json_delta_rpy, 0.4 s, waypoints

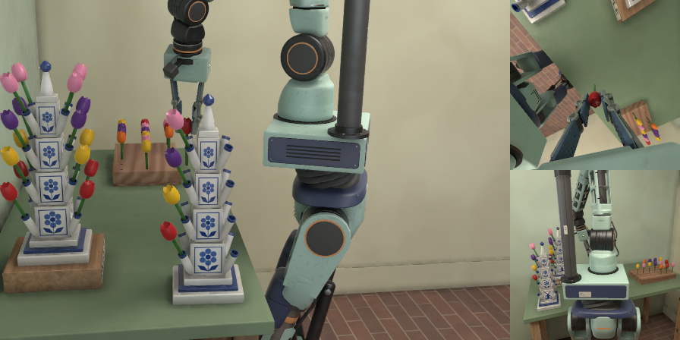R 295 85 280, 9 -26 -96, 99 11 6, 24. Base. Camera -147 1579 643, 17 -94 -29, -98 -19 3

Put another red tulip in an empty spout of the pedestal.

{"arm": {"position": {"x": -102.8, "y": 106.1, "z": 0.5}, "rotation": {"roll": -2.0, "pitch": -2.0, "yaw": 8.9}, "grip": 0.00}, "base": {"forward": 0.0, "left": 0.1, "turn_left": 0.0}}
